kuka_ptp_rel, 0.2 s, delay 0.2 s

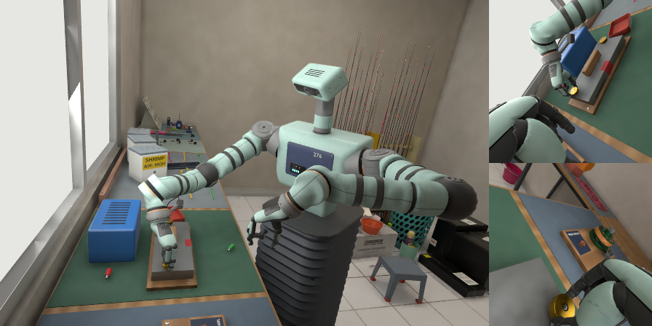R joints 65 21 -21 53 94 -93 -24, 632 -90 55, 0 0 -100, 28 96 0, 12, tips 12 22 104, 13 56 105, 5 37 60. L joints 86 68 -71 110 107 -58 21, 510 123 178, 0 0 -100, -55 83 0, 27, tips 13 -12 105, 13 -66 105, 5 -36 62. Torso joints 220. Base. Camera 1046 482 569, -74 -61 -29, -66 74 12

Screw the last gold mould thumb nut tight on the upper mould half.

R: PTP_REL {A1 -1.45, A2 0.61, A3 -0.80, A4 3.66, A5 -4.06, A6 1.98, A7 6.81}
R: GRIP(0.3)
R: SET_middle({middle_x 0.0, middle_y 0.1, middle_z -2.3})
L: PTP_REL {A1 -0.01, A2 -0.03, A3 0.00, A4 -0.05, A5 0.02, A6 0.00, A7 -0.04}
L: GRIP(27.4)
